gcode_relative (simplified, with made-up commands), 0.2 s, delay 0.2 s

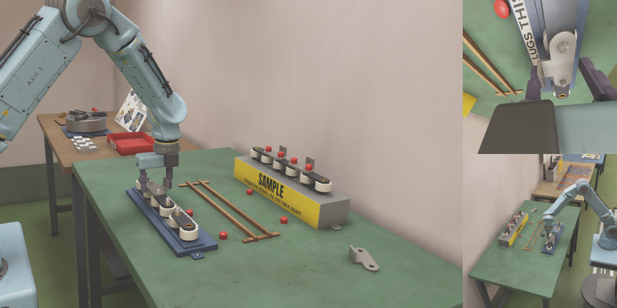R 526 124 65, 1 -1 -100, -100 3 -1, 56. Base. Camera 132 -848 454, 50 82 -28, 86 -50 5

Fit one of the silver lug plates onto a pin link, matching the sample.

G91 G1 X1.1 Y0.1 Z4.6
